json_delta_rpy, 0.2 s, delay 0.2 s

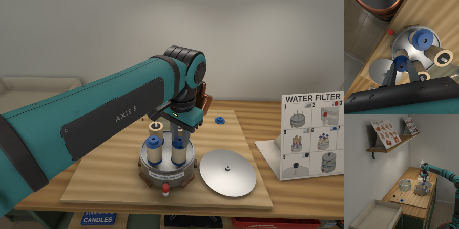R 429 -438 188, 0 0 -100, 80 59 0, 28. Camera 65 -326 573, 77 -19 -61, -23 -97 1

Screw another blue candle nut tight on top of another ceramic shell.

{"arm": {"position": {"x": -0.3, "y": -0.4, "z": 0.0}, "rotation": {"roll": 0.0, "pitch": 0.0, "yaw": -21.9}, "grip": 0.17}}
